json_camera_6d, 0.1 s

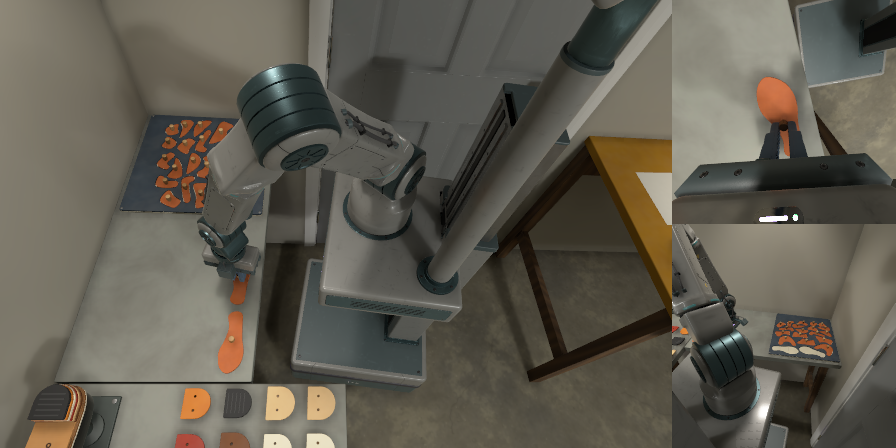R -230 120 917, -8 53 84, 98 21 -4, 11. Base. Camera 1687, 8 -54 -84
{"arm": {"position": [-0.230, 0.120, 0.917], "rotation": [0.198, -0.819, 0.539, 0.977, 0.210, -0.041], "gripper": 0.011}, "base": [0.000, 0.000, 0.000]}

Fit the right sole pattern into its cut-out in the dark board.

{"arm": {"position": [-0.228, 0.105, 0.901], "rotation": [0.136, -0.830, 0.540, 0.988, 0.157, -0.007], "gripper": 0.000}, "base": [0.000, 0.000, 0.000]}
